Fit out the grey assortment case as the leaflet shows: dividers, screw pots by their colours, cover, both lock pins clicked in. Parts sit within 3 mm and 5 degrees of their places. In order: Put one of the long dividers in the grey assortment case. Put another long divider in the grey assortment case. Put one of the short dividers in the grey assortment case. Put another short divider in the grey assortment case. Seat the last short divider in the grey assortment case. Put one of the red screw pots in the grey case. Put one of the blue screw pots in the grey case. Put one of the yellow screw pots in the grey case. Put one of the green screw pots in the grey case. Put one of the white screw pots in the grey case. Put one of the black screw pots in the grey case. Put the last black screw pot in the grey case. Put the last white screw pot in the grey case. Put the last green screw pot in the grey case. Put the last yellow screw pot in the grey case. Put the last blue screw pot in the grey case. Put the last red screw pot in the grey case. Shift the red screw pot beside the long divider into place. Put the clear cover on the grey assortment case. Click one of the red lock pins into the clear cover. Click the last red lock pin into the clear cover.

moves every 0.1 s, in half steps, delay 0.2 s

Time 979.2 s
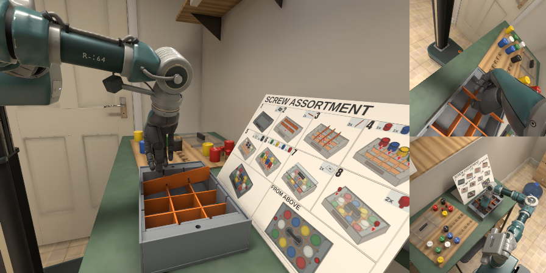C514 R473545360512597480454523586022t515528624i521566625m504565625r487566622l473568610e411481313

Rt500499501i500502501m500501501
Rt499491502i501512503m500507502r500495498l500499499
Rt499476502i501522502m501520502r501482485l503487494
Rt500470500i502533499m502528502r503472463l506475480
Rt501469497m502529500r503480452l506473462
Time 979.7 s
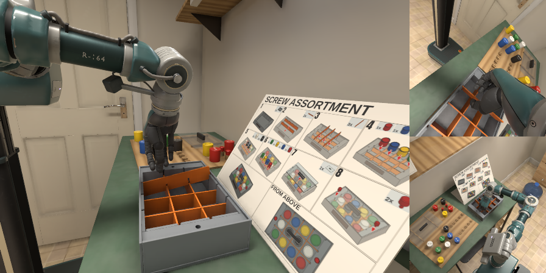C514 R474545360512597480454523586033t515523626i522573627m504569626r487563620l473567609e411481313

Ri501516497m502523497r501493461l503485458
Ri501507498m501514497r500501481l501496474
Rt500496499r500501495l500501488
Rr500500499l500501497
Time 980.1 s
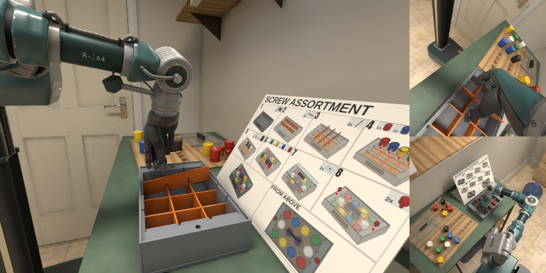C514 R474545360512597480454523586096t515490624i523603625m506602626r490539569l479538567e411481313

Rl500501497
Rt500510501i500495501m500494500l500500499
Rt500512501i500489501m500488500
Rt500511501i500488501m500487500
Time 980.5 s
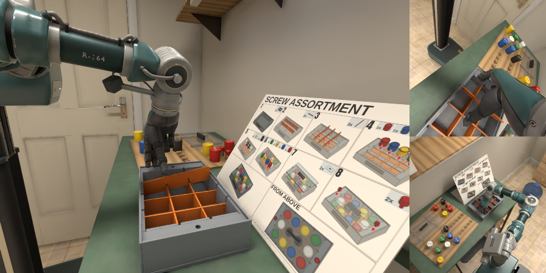C514 R474545360512597480454523586096t515489624i524604625m506605625r490540567l479539560e411481313

Rt500511500i500489500m500488500
Rt500512500i500489500m500488500
Rt500512500i500489500m500488500
Rt500512500i500489500m500488500
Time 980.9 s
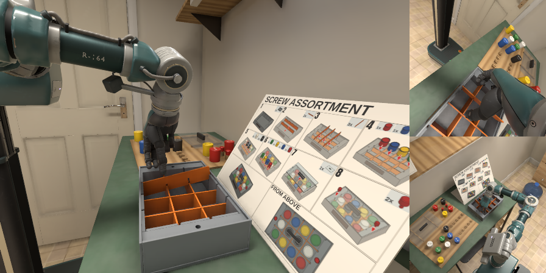C514 R474545360512597480454523586069t515505624i524589626m506589625r490540567l479539560e411481313

Rt500511500i500489500m500488500
Rt500510500i500488500m500488500
Rt500509500i500487500m500488500
Rt500509500i500487500m500488500
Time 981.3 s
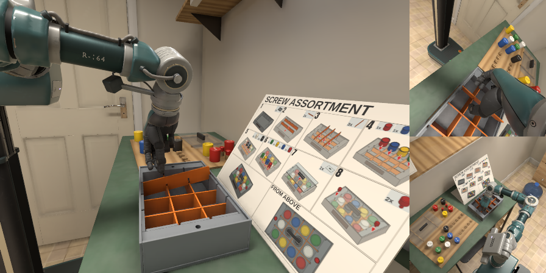C514 R474545360512597480454523586040t515519624i524575626m506574625r490540567l479539560e411481313

Rt500510500i500493500m500495500
Rt500505500i500495500m500495500
Rt500504500
Rt500502499i500497499m500498499r500501499l500500499
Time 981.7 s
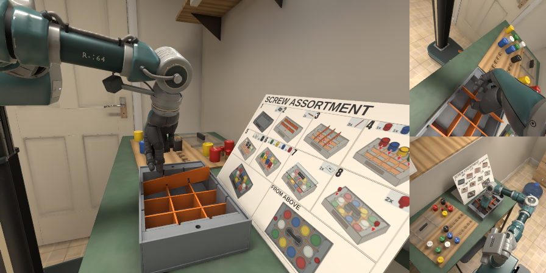C514 R474545360512597480454523586019t515529625i524563626m506564625r490540567l479539560e411481313

Rt500509497i499495498m500496498r500501498l500500498
Rt500501500i500499500m500499500r500500499l501500500
Rt500505499i499498500m500498500r500500499l501500499
Rt501507498i499497499m500497499r500500497l501500498
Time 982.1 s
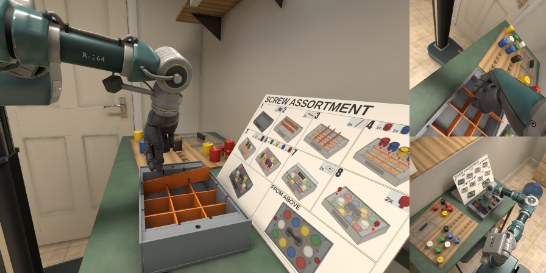C514 R474545360512597480454523586009t515535623i523559625m506560624r490540565l478539559e411481313

Rt500498501i500502500m500501501r500500501l500500501
Rl500500501
Rt499494502r500500502
hold
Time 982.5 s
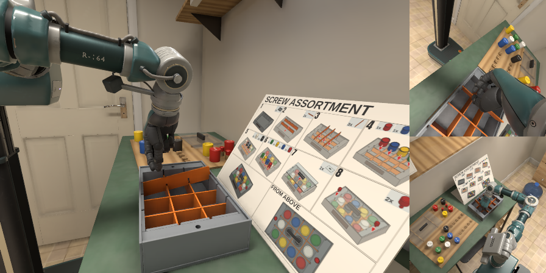C514 R474545360512597480454523586011t515535624i523560625m506560625r490540565l479539559e411481313

R498504501
R498516501
R496526502
R496528502
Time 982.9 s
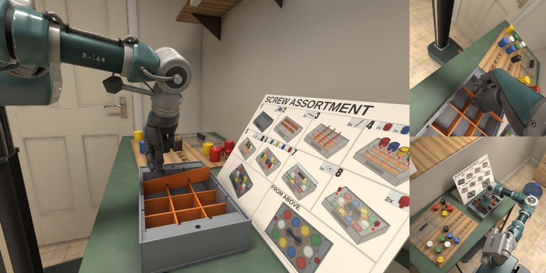C514 R474546360512597480454523586014t515533624i523561625m506561626r490540566l479539559e411481313

R498528501
R498528501
R497528499
R498526501
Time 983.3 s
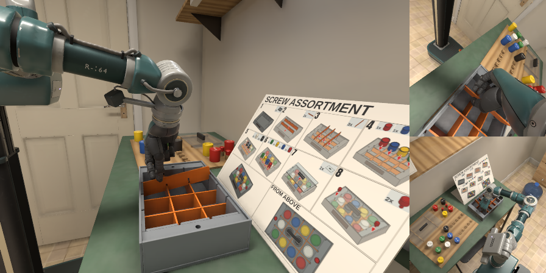C514 R474553360512597480454523586014t515533624i523561625m506561626r490540566l479539559e412482314

R498520501
R496510502
hold
hold
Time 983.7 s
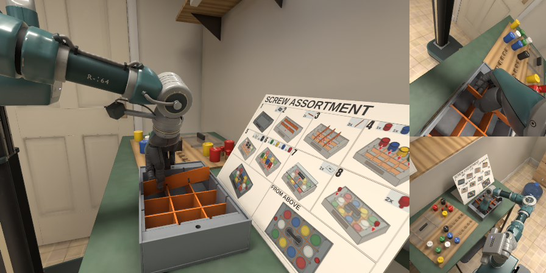C514 R474557360512597480454523586014t515533624i523561625m506561626r490540566l479539559e413483314

hold
R498506501
R498516501
R498520501
R497520504m500502500
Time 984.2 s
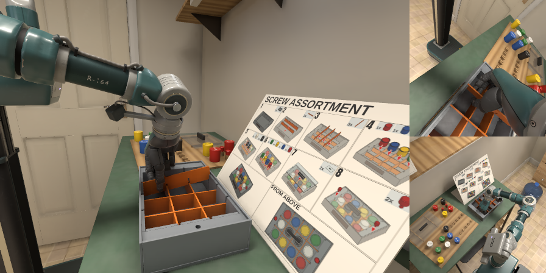C514 R474559360512597480454523586013t515533624i523561625m506560625r490540566l479539559e413483314

R497514504
R497512504
R496512502500500500500m500504500
R496512502m501504501
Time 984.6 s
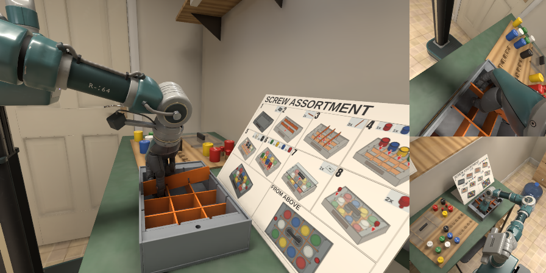C514 R474562360512597481454523586013t515533624i523561625m506559625r490541565l479539559e414484315

Rm501505501
R496504505r500499501
Rm500505501
hold
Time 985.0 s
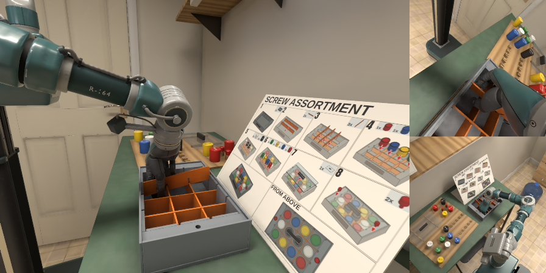C514 R474563360512597481454522586013t515533624i523561625m507560625r490541566l479539559e414484315

Rt500503500i500498500m500500501
Rt500505500i500496500m500497501
Ri500495500m500496500
Rt500505500i500495500m500495500
Rt500504500i500495500m500495500
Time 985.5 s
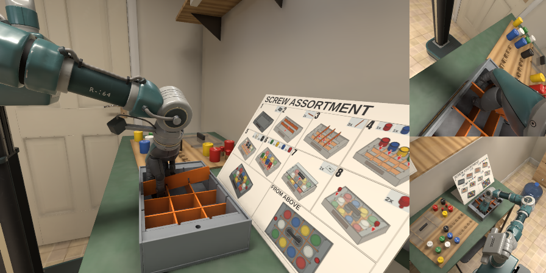C514 R474563360512597481454522586006t515536624i524558625m507557625r490540566l479539559e414484315

Rt500504500i500495500m500495500r500501500
Rt500504500i500495500
Rt500507498i499496499m499496499r500501499
Rt502517493i498492496m499493496r500500497l500500498
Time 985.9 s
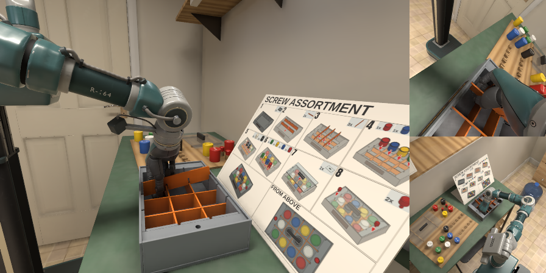C514 R474564360512597481454523586000t515540625i524553626m507551625r490540566l479539559e414484315

R497502499t503526487i497488494m499488493
R497504499t504529485i497486493m499488492r500500497l501500497
Rt503527486m498488493r500500497
Ri495487494l501501497
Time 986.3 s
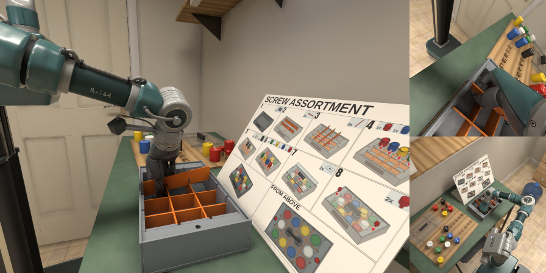C514 R474564360512597481454523586000t516544623i525551625m507548624r490540563l479539557e414484315

Rm499493496r500500497
Rl500500498
Rt502527486r500500497l500500498
R494498501496500502500i498487494r499500497l500500498
